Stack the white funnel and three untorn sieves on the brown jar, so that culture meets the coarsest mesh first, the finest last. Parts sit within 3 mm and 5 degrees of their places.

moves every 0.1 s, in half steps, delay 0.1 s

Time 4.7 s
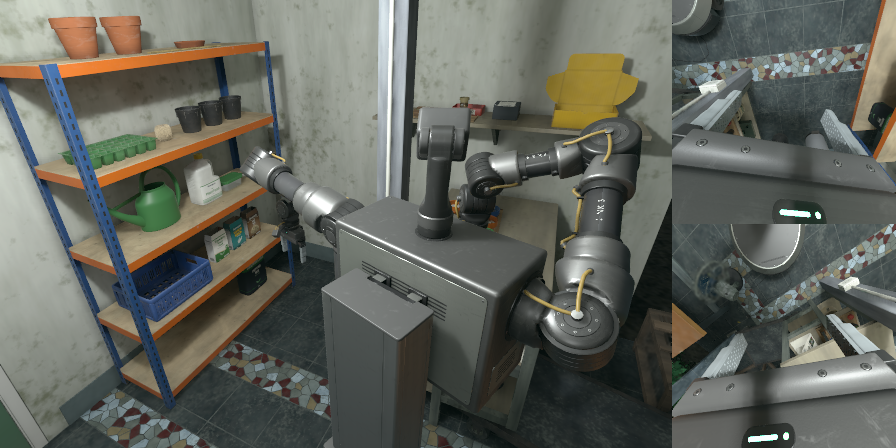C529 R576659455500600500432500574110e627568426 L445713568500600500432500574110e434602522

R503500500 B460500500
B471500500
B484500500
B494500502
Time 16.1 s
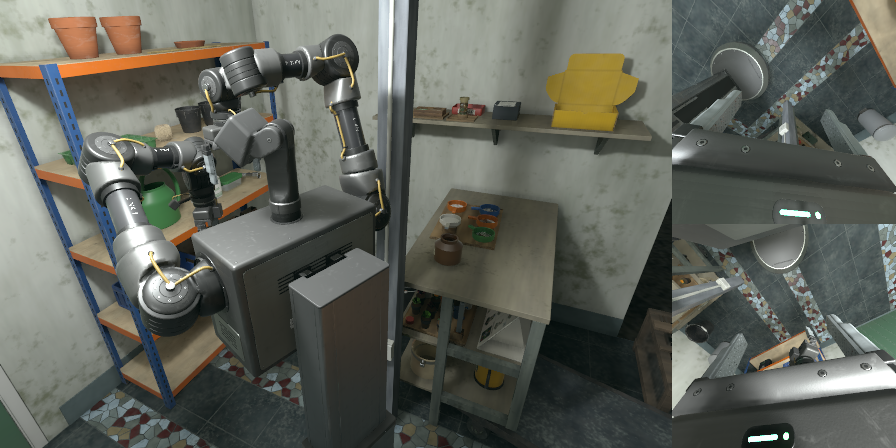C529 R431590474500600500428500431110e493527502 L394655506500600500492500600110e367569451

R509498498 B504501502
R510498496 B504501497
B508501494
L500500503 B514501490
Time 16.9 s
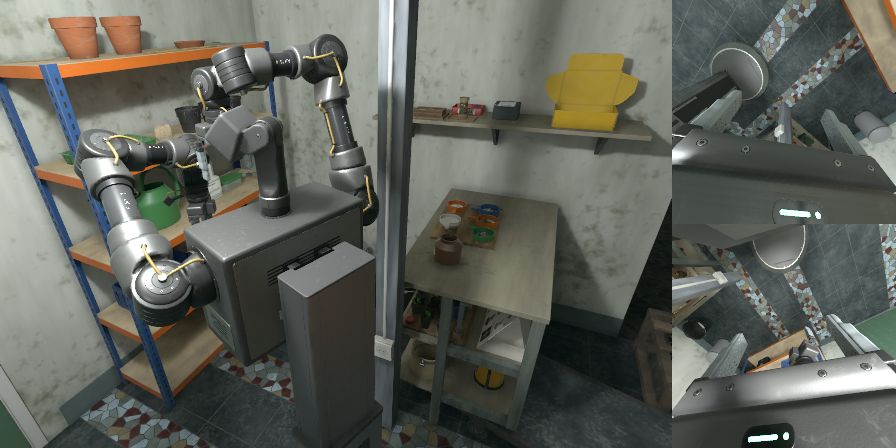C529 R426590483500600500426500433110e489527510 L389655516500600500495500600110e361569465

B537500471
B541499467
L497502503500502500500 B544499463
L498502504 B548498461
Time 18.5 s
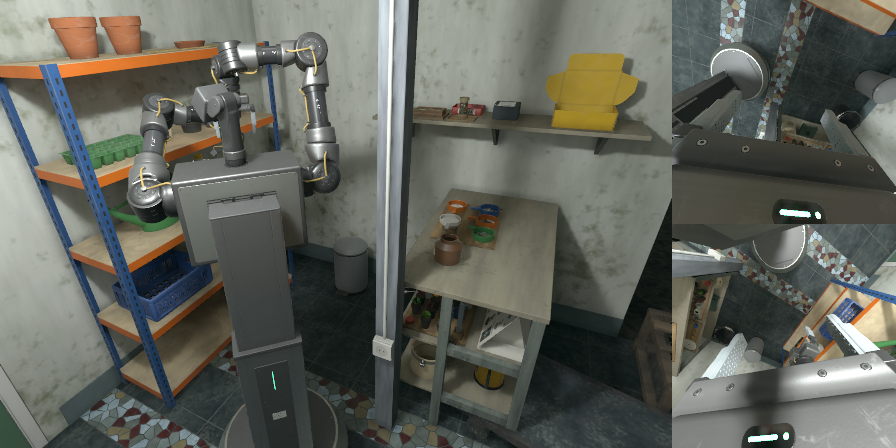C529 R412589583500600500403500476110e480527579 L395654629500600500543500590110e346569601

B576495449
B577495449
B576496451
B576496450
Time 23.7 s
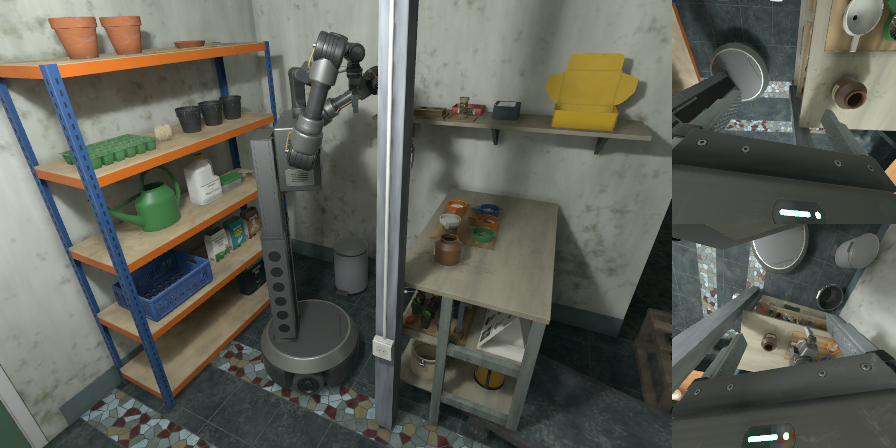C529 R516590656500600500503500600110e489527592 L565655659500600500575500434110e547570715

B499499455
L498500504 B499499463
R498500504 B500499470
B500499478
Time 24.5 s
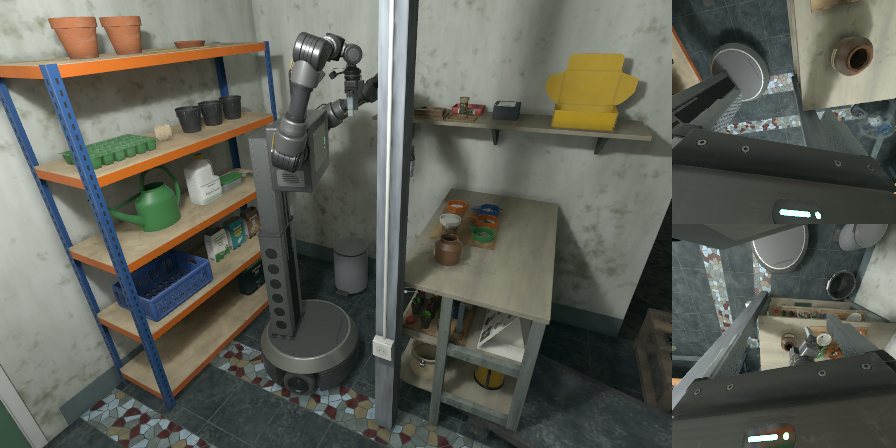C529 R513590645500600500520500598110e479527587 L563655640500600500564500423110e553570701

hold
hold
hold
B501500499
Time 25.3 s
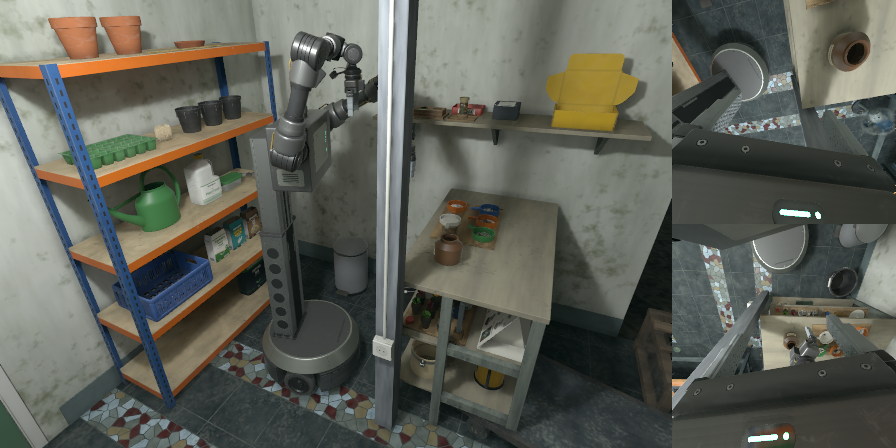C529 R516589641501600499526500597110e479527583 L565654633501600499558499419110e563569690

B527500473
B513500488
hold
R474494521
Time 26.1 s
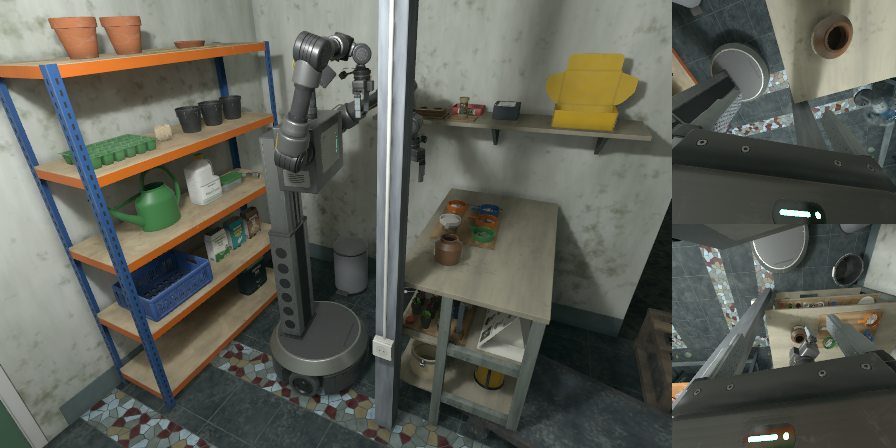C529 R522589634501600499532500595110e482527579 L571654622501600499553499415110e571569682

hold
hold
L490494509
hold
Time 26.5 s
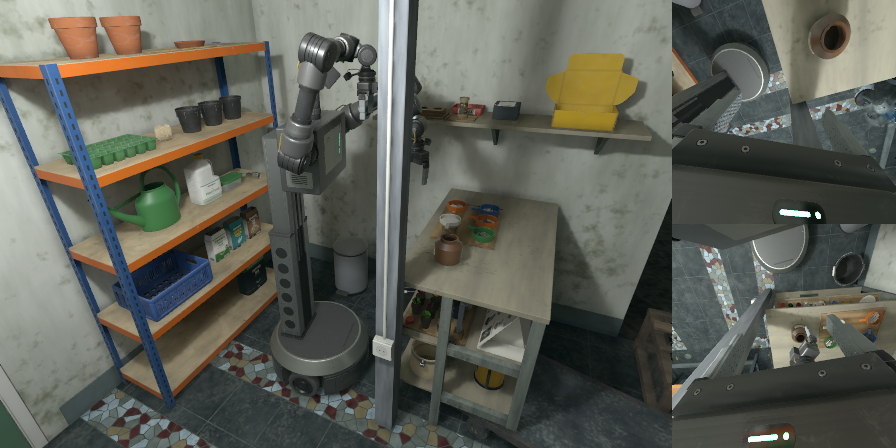C529 R525590632500600500533500595110e482527579 L573655621500600500553500415110e571570682

R500504497 L500504497
R507516493e501514499 L506516495e499514499
R507528496e500528500 L504530496e499528499
R501540501e499540501 L500540500e500540500
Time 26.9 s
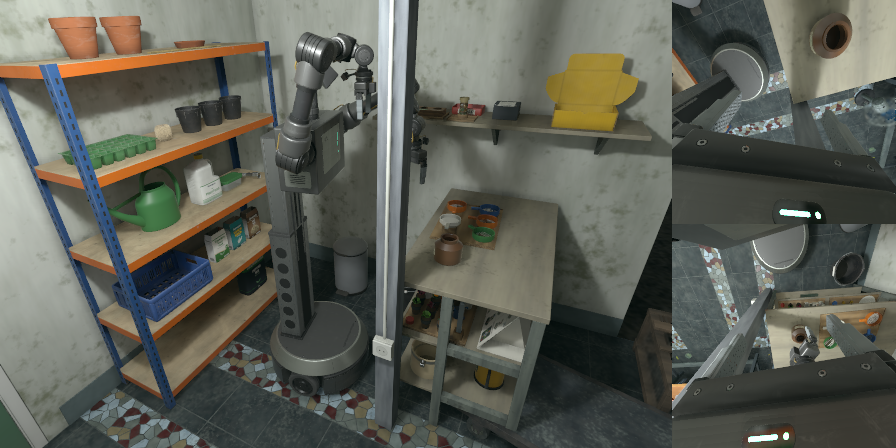C529 R525592632500600500533500595110e483530579 L573657621500600500553500415110e571572682

R496548504e504546496 L497548503e501548499
R496556501e509550492 L497554503e504552499
R500550500e506548495 L500550500e501550499
R503544497e500544500 L503546497e500544500
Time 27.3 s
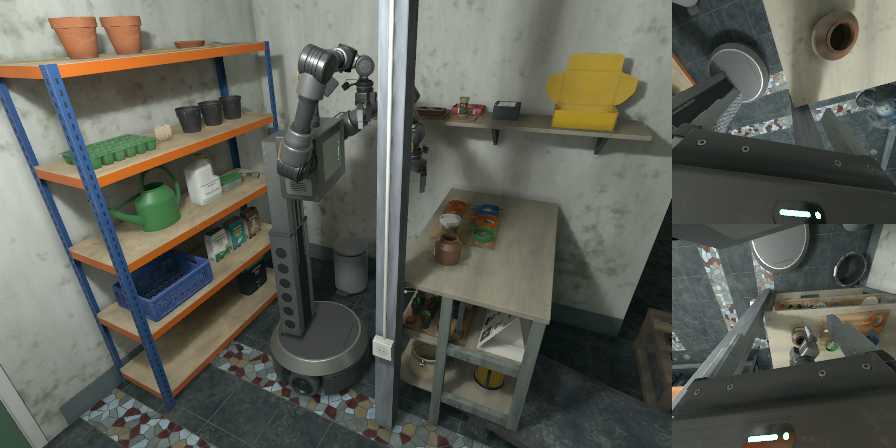C529 R524602632500600500532500595110e484540578 L572667621500600500553500415110e572582682

R501542499e499542501 L501542499e500542500
R499542501e500542500 L499542501e500542500
R497542503e500542500 L497540503e500542500
R499540501e499542501 L499540501e500542500
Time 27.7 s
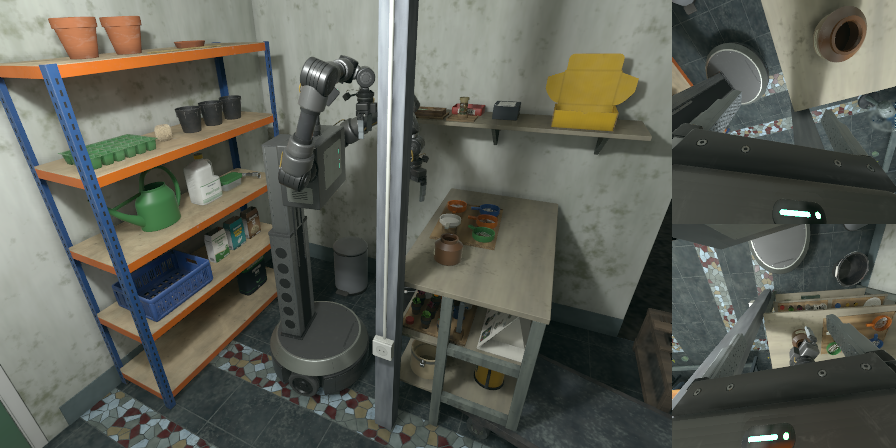C529 R525611632500600500532500595110e484549578 L573676621500600500553500415110e572591682

R500542500e499542501 L500540500e500542500
R501542499e500544500 L501542499e500542500
R501542499e500544500 L501542499e500542500
R500538500e496542501 L500538500e497540500
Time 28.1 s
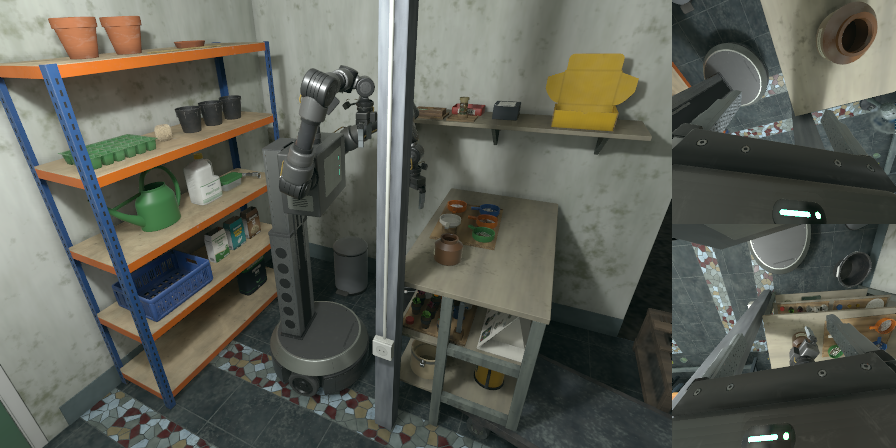C529 R525620632500600500532500595110e484558578 L573685621500600500553500415110e572600682

R499528501e488538508 L499528501e496534501
R499516501e490522507 L499516501e496520501
R499504501
hold
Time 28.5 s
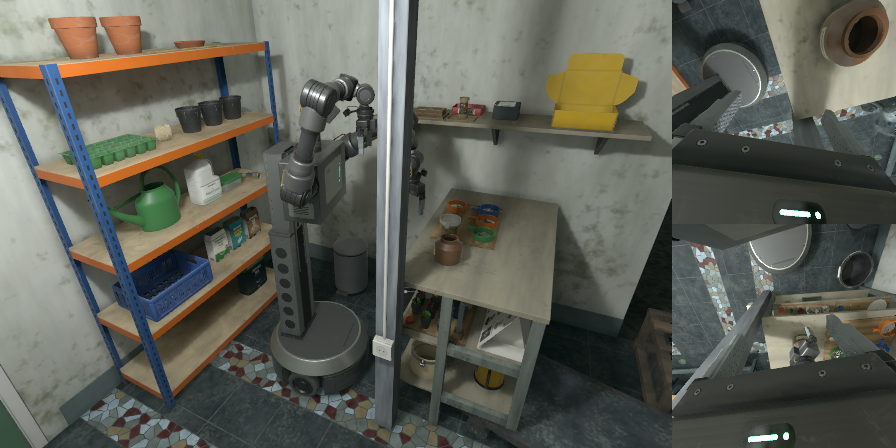C529 R525625632500600500532500595110e482562579 L573690621500600500553500415110e571604682

hold
hold
hold
L519506512500494500460
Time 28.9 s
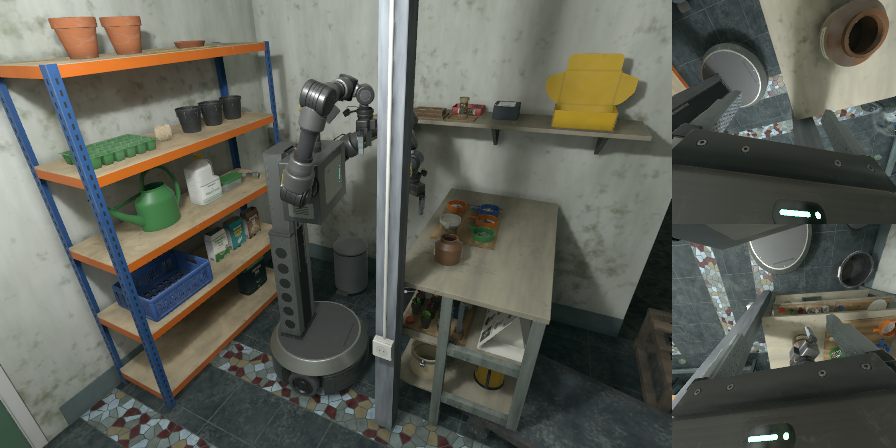C529 R525625632500600500532500595110e482562579 L573690621500600500553500415110e571604682

L540514526500488500460
L563524542500480500460
L578532553500476500460
L588536560500472500460
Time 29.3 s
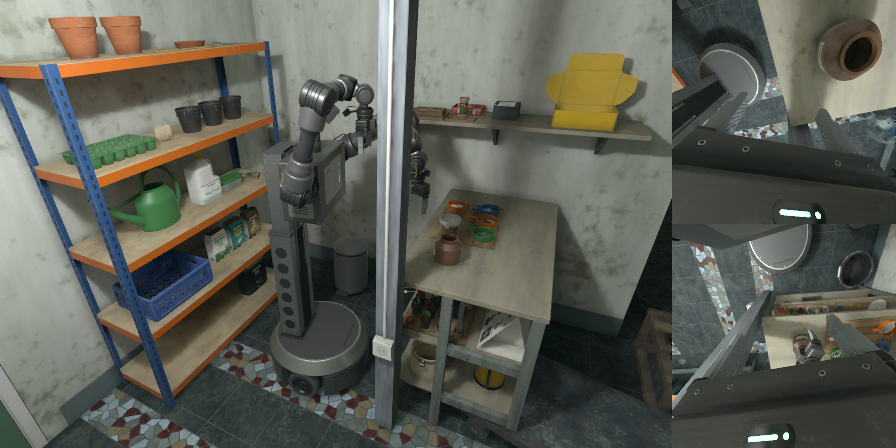C529 R524625632500600500532500595110e482562579 L582693627500600500561500421079e576608688

R500500500 L592538562500470500500
L592538562500470500500
L592542562500470500500
L592544562501470499500e520534531
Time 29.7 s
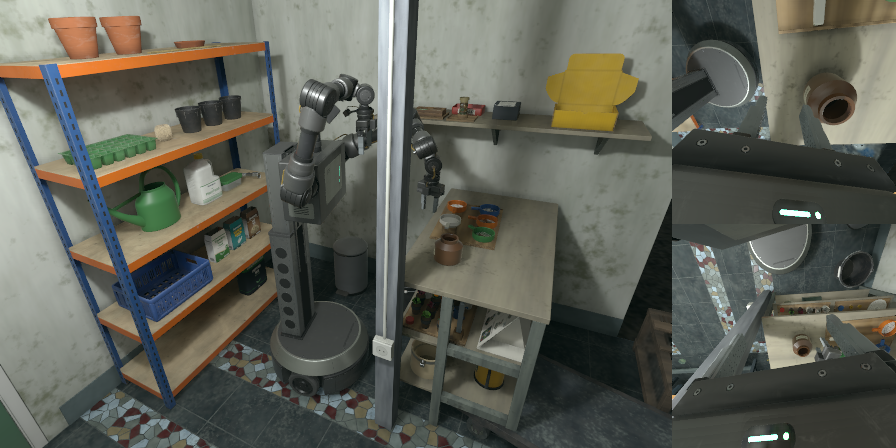C529 R525625632500600500532500595110e482562579 L601701640499600500576500435046e582616698

L591548561501472499500e517534522
L581550553501474499500
L569548545499478499500
L548546532499484499500
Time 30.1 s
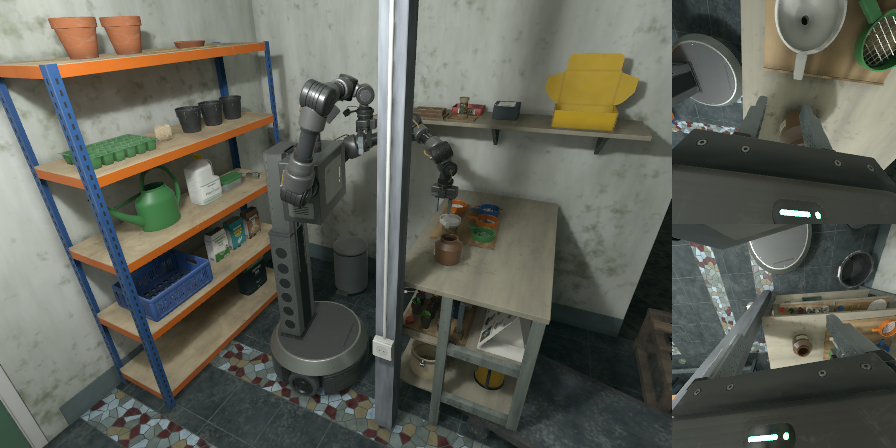C529 R525625632500600500533500595110e482562579 L618711652499600500587501451046e586624701

L530538521499490499500
L514522509501496499500
hold
hold
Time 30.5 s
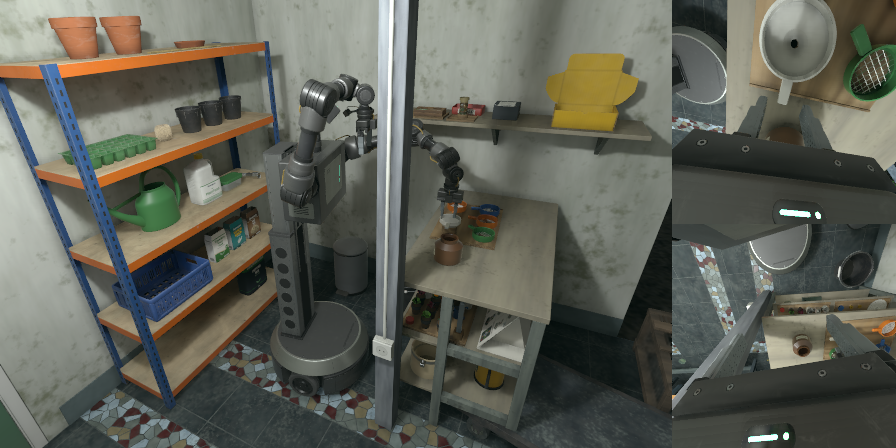C529 R525625632500600500532500595110e482562579 L624717656500600500590500457046e587628701

hold
hold
L500516500
L500534500
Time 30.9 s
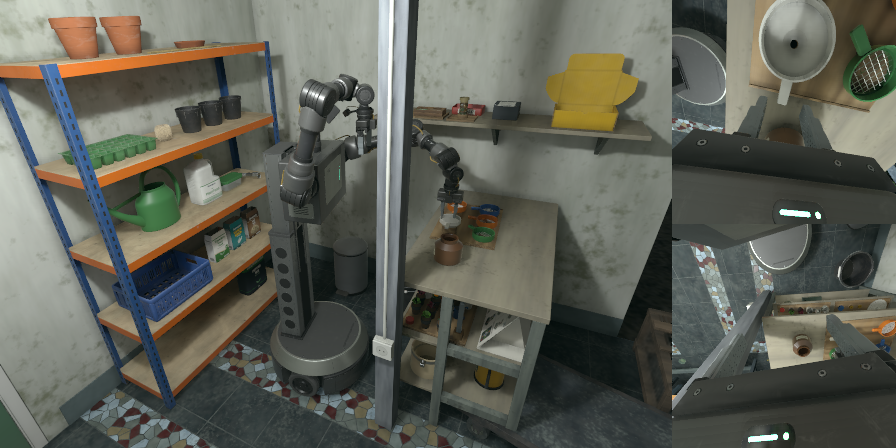C529 R525625632500600500532500595110e482562579 L624717655500600500590500457046e587628701

L500546500
L500548500499500499500
L500544500
L499538501
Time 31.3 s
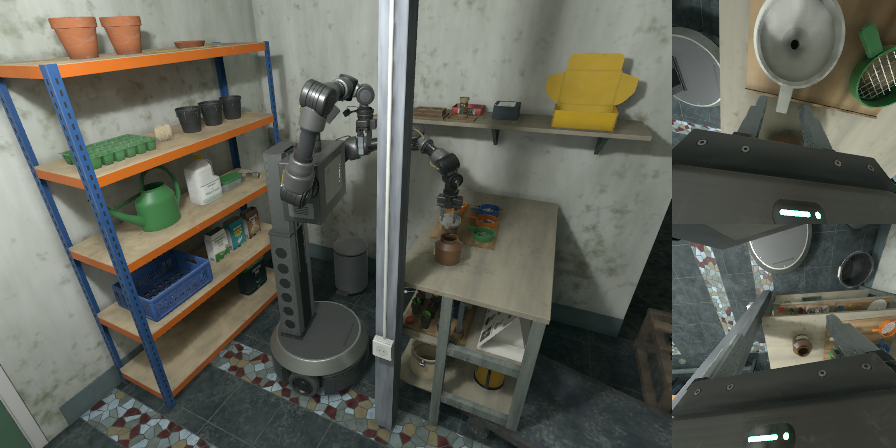C529 R525625632500600500532500595110e482562579 L624727655500600500590500457046e589635701

L500528500
L499520499
L499510499
L500504500
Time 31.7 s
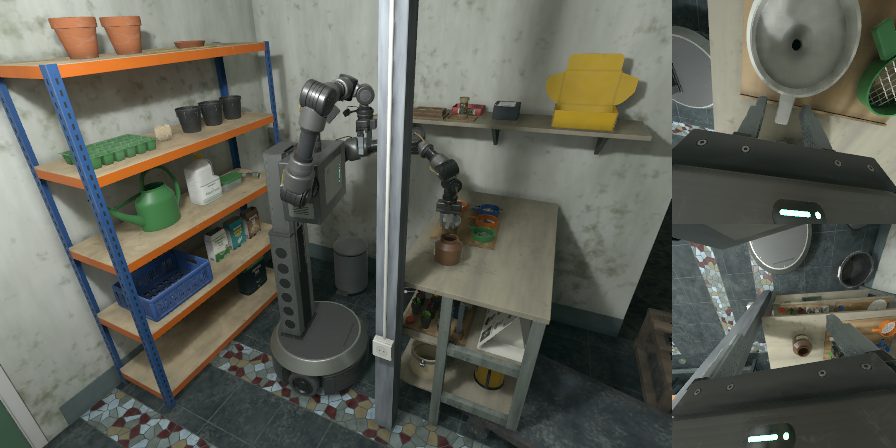C529 R525625632500600500532500595110e482562579 L624732655501600500590499457046e589638701

hold
L500500500500500500460
L500500500500500500460
L500500500500500500460
L500500500500500500463
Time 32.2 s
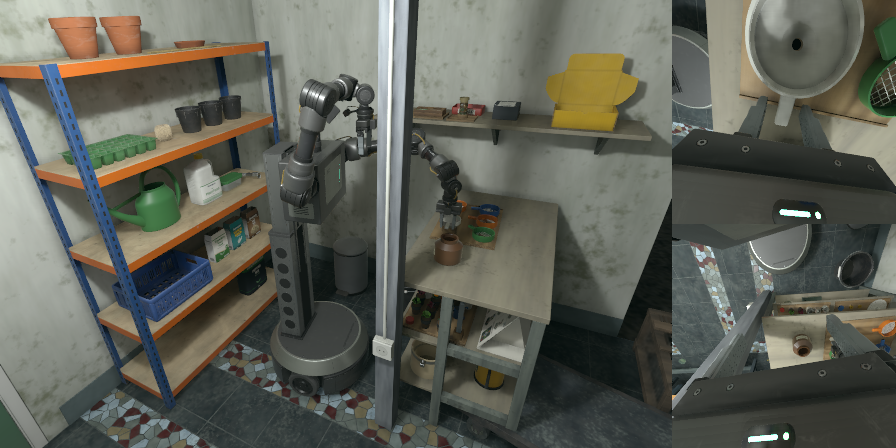C529 R525625632500600500532500595110e482562579 L624732655501600500590499457030e589638701

hold
hold
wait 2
L500490500
L500476500
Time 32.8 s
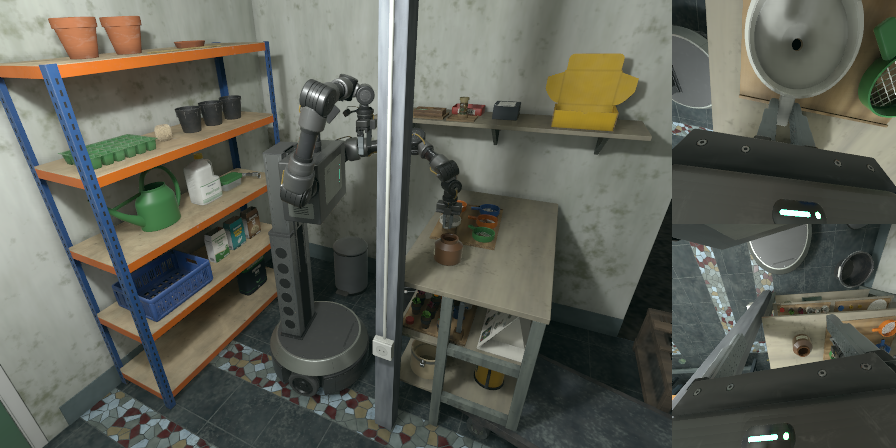C529 R525625632500600500532500595110e482562579 L624732655501600500590499457017e589638701

L500456500
L500444500
L497442500e492458500
L497452500e492464500
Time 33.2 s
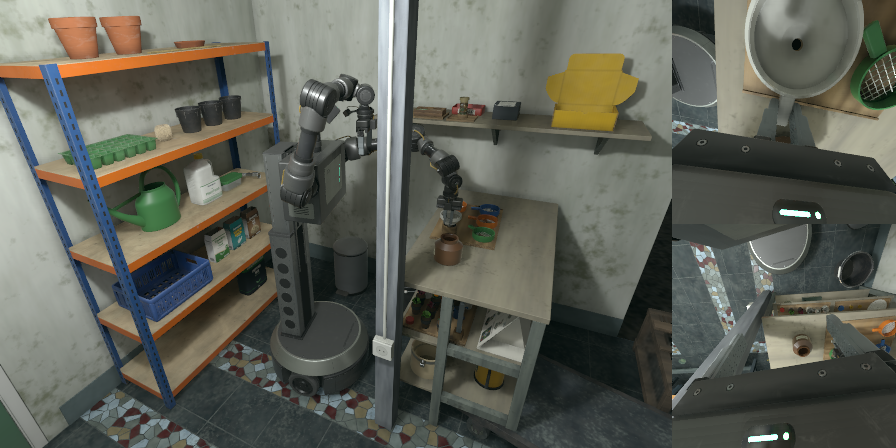C529 R525625632500600500532500595110e482562579 L624723655501600499590499457017e588631702

L500472500e494480497
hold
hold
L500500500
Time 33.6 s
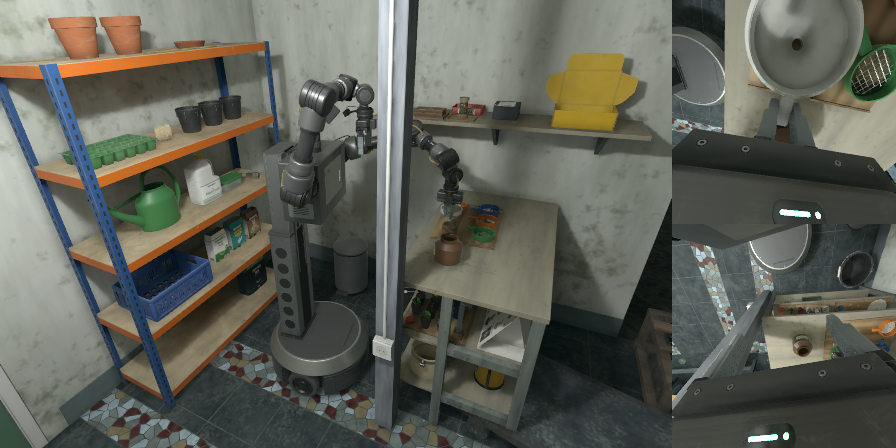C529 R525625632500600500532500595110e482562579 L624718655500600500590499457017e587628702

hold
L497490497500504500500
L493476493500510500500
L488466484500520500500
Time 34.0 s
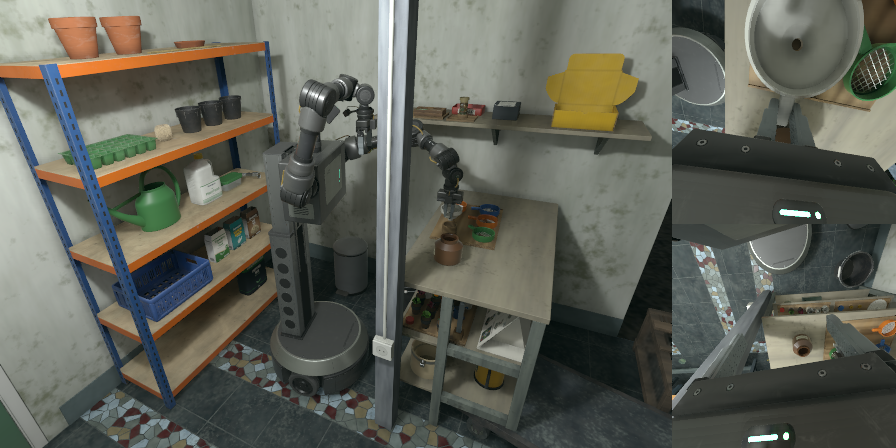C529 R525625632500600500532500595110e482562579 L624716655500600499589499454017e587627702

L483464478500528500500
L480466472500534500500
L477468469500538500500
L476474468500540500500
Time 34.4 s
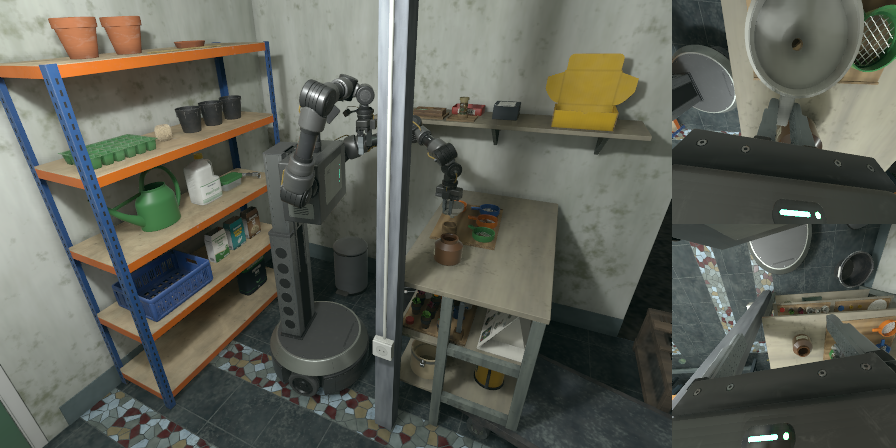C529 R525625632500600500532500595110e482562579 L620709649500600499576499435017e585622699

L477476469500538500500
L477478469501538501500
L479478468500538500500
L477480466500540500500
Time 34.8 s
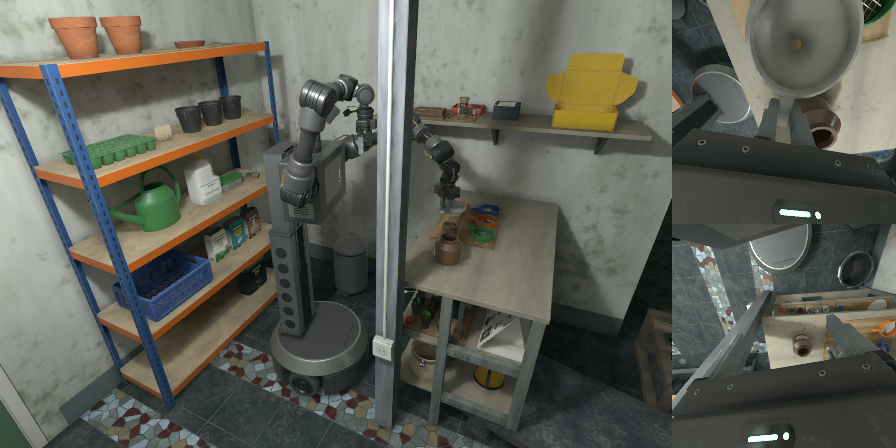C529 R525625632500600500532500595110e482562579 L615705643500600499555500417017e582617694

L477482469500540500500
L477482469500538500500e483476475
L477484469500538500500
L479484468499540499500
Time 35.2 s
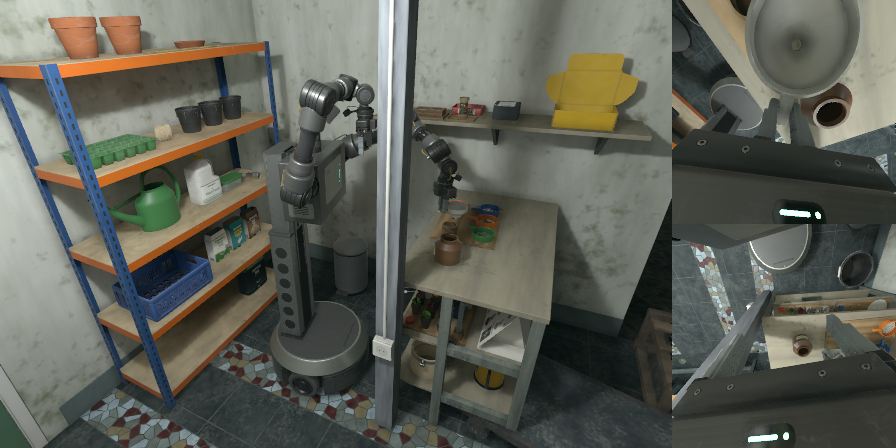C529 R525625632500600500533500595110e482562579 L611701636500600499529500404017e579613689

L477486469499538499500
L477488469500538500500
L477490469500538500500
L477490469500540500500
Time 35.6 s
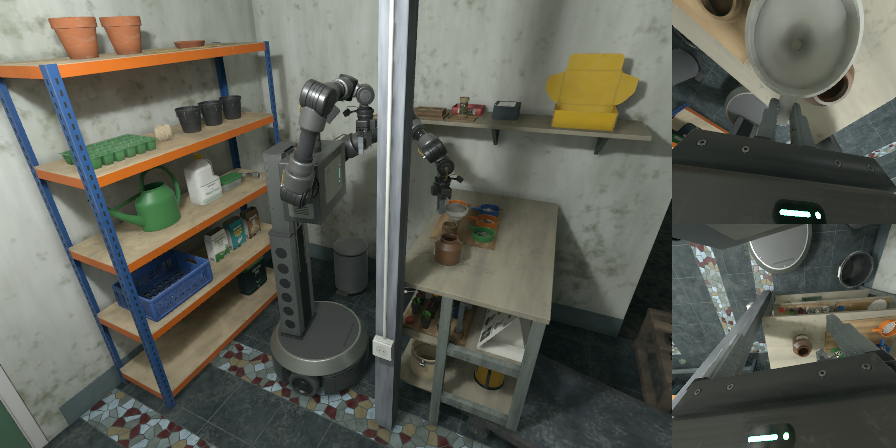C529 R525625632500600500532500595110e482562579 L606699630500600499502499400017e575610684

L477492469500540500500
L477496469500540500500
L479500468500538500500
L479504471499536499500
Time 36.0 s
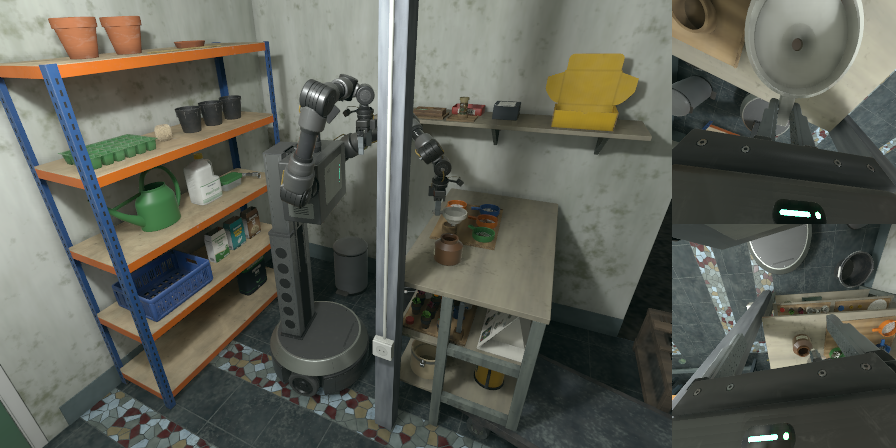C529 R525625632500600500532500595110e482562579 L601698624499600500474499403017e572609678

L480508472499534499500
L483516478500530500500
L488526484500520500500
L493526490500510500500
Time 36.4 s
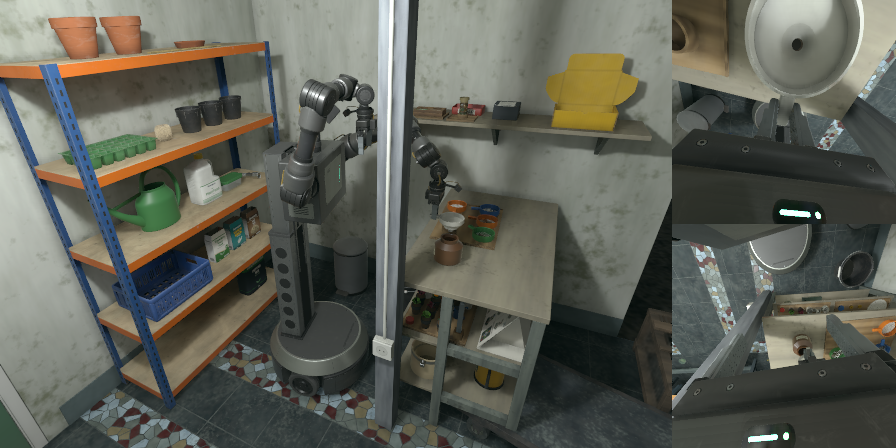C529 R524625632500600500532500595110e482562579 L598701619500600499455499411017e571610674

L499514496500504500500
hold
hold
hold
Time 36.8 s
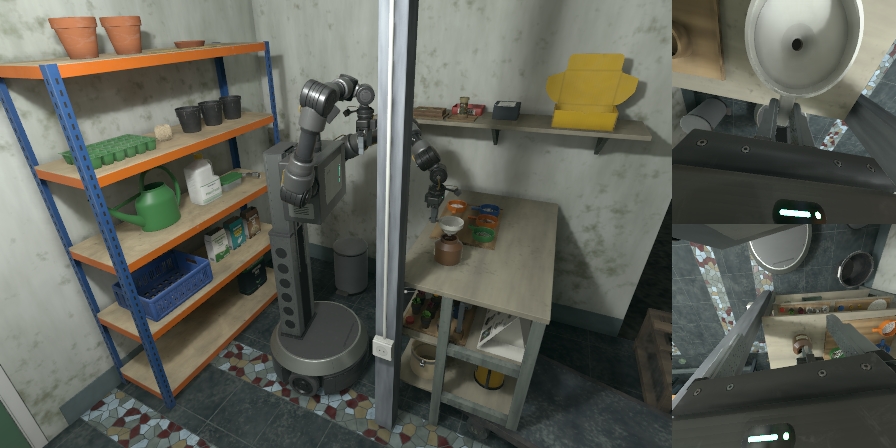C529 R525625632500600500532500595110e482562579 L598703618499600500453499412017e571611673

L499510501499500499500
L500522500
L500532500
L501534499
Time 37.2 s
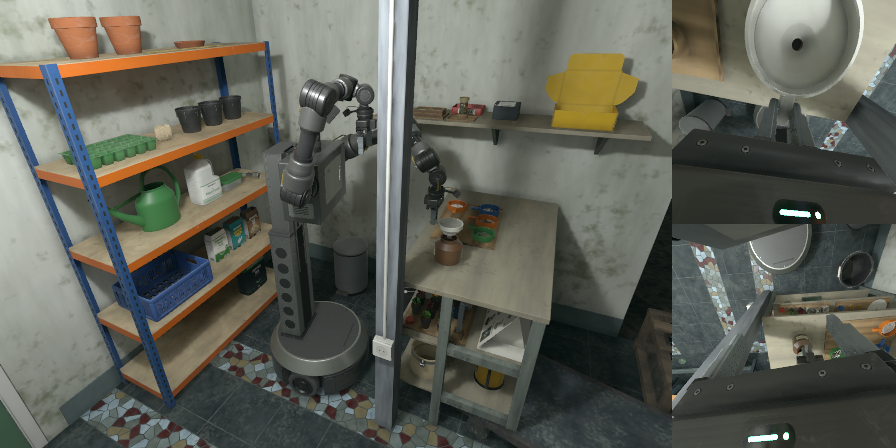C529 R525625632500600500532500595110e482562579 L598707618500600499453499412017e572613674

L499534499
L500528500e511526500
L500522500e513526502
L500518500e510520502
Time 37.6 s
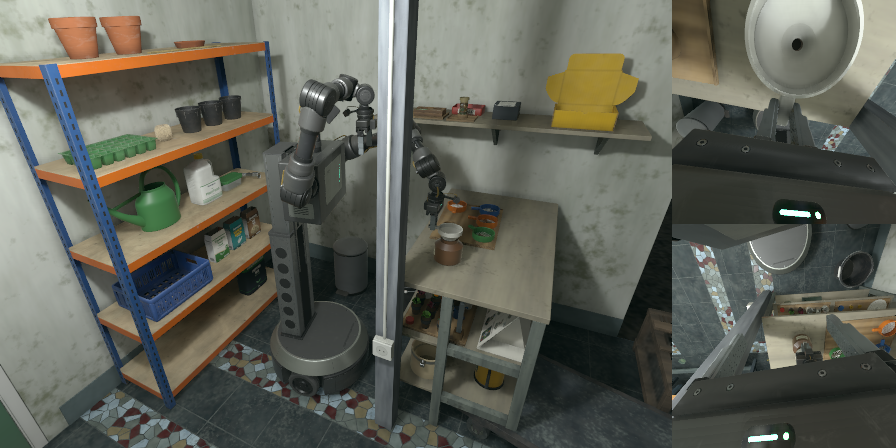C529 R525625632500600500532500595110e482562579 L598713618500600499453499412017e574619673

Le506510500
hold
hold
hold
L500500500500500500528
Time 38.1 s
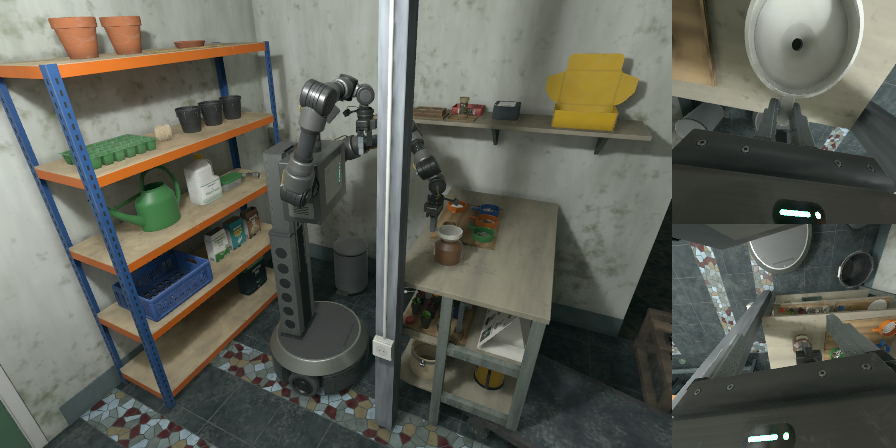C529 R525625632500600500532500595110e482562579 L598714618500600499453499412017e575620673

hold
hold
hold
hold
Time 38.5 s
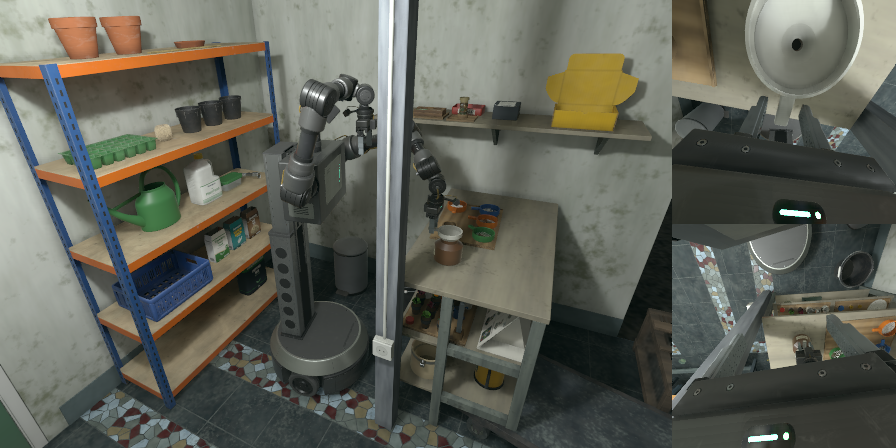C529 R525625632500600500532500595110e482562579 L598714618500600499453499412045e575620673

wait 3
L501478504
L505454512501496499500
L516438529501486499500
L525438551501476499500
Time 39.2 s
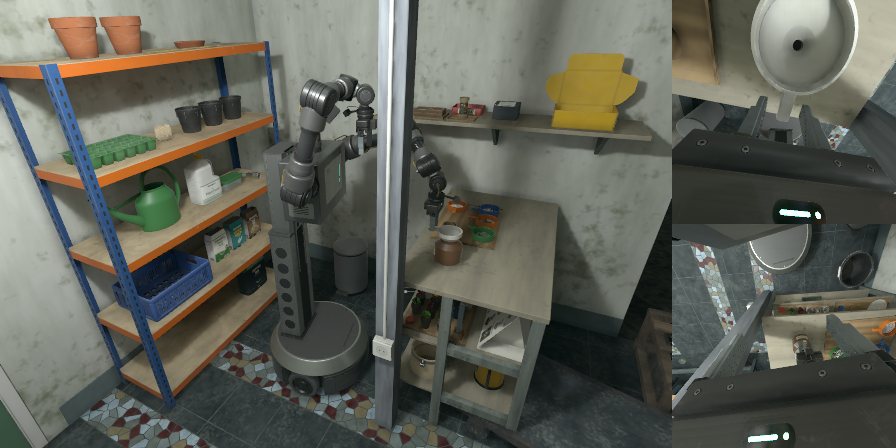C529 R525625632500600500532500595110e482562579 L599709620500600499455500411045e574615676

L535450568501468499500
L541466577504464499500
L543484580504462499500
L543492580504462499500
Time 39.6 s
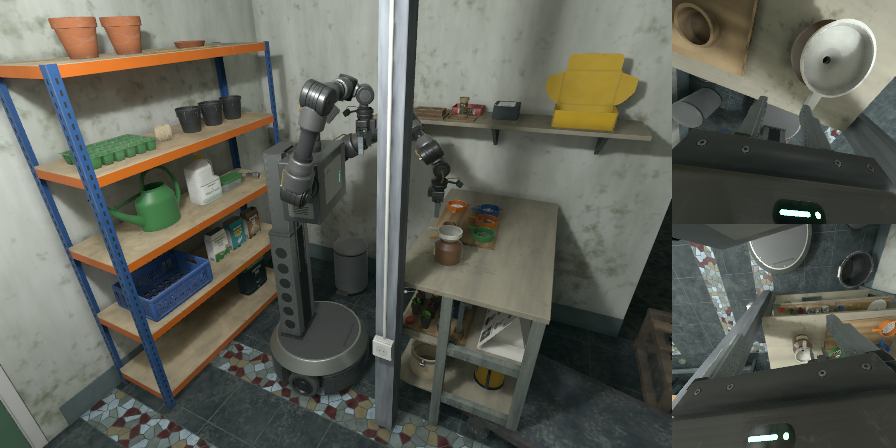C529 R525625632500600500532500595110e482562579 L606699634501600501476502403045e577610688

L542500578503462497500
L542504578504462496500
L543510580504462496500e512504546
L542514578503464497500
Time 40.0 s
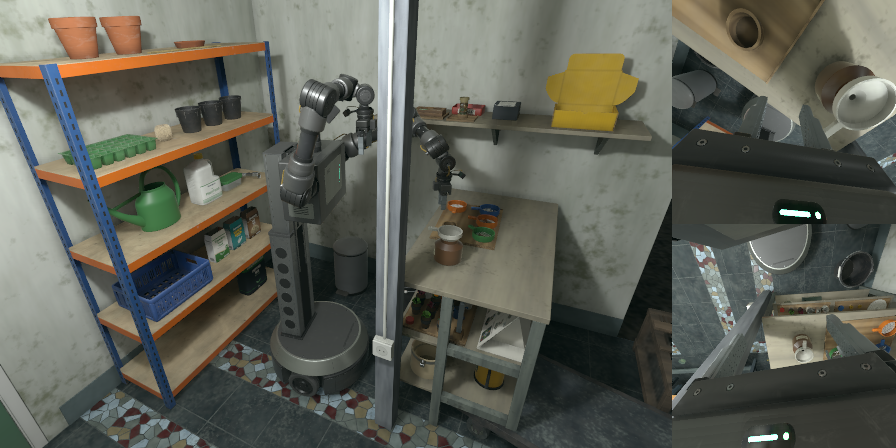C529 R525625632500600500532500595110e482562579 L615700650503600504503504400045e580611698

L543516580503462497500
L543518580504462496500
L542520578503464494500
L542524578503464494500
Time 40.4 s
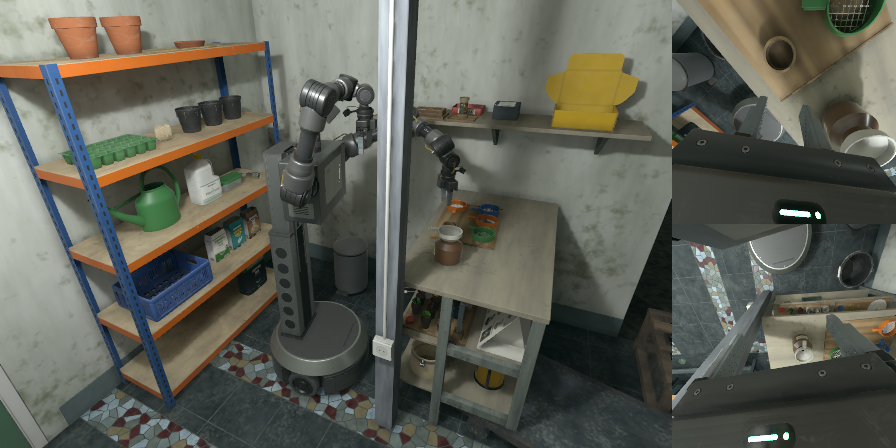C529 R525625632500600500532500595110e482562579 L624703666504600507530506405045e583615708

L542526578503462494500
L542526578503462494500
L542528578503462494500
L543530580502462493500
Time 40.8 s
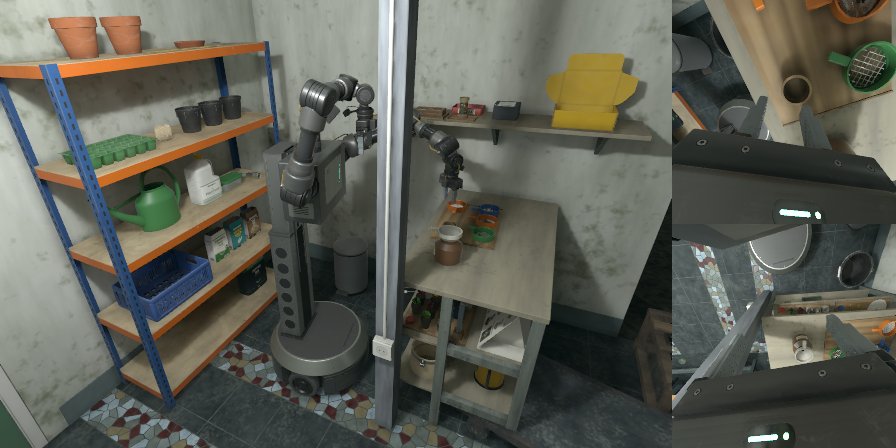C529 R525625632500600500532500595110e482562579 L632708682505599510554506416045e586620716

L543532580502462493500e509526530
L542534578502464493500e510536529
L542538578502464493500e513548526
L541542577502464493500
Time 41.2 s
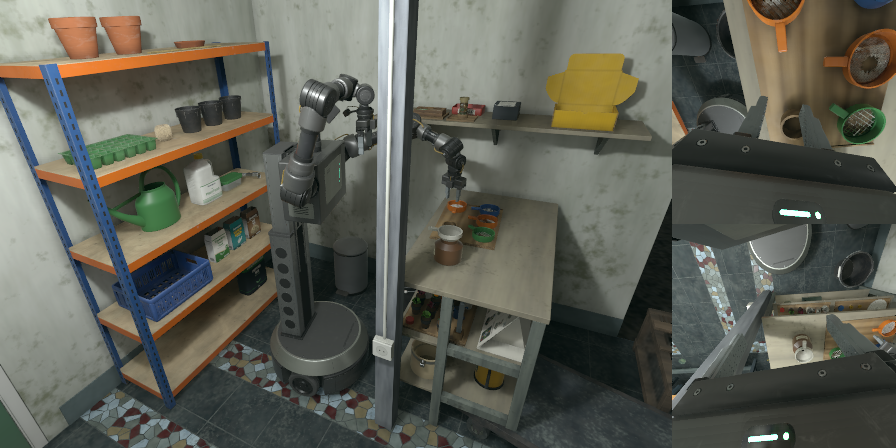C529 R525625632500600500532500595110e482562579 L641715698506599513575504434045e588628722

L541544574502466493500
L534542564502470493500
L525540548502478496500
L516532529502486496500
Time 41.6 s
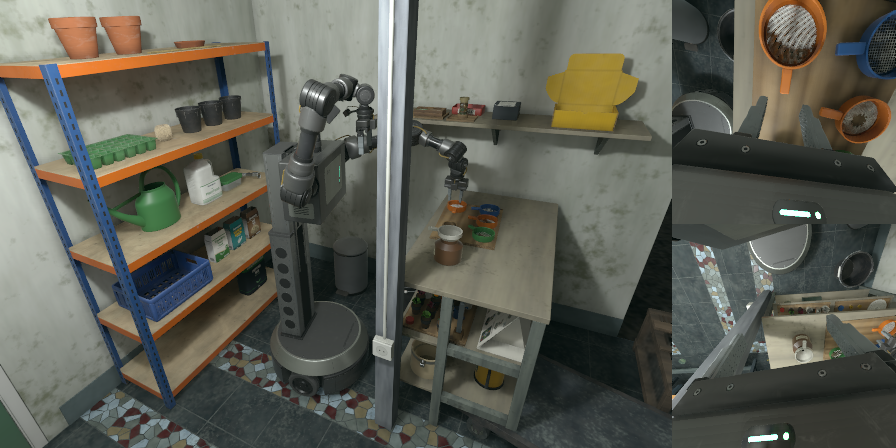C529 R525625632500600500532500595110e482562579 L649724713507599515588501453045e590637725

L509520513500492497500
hold
hold
L499498499
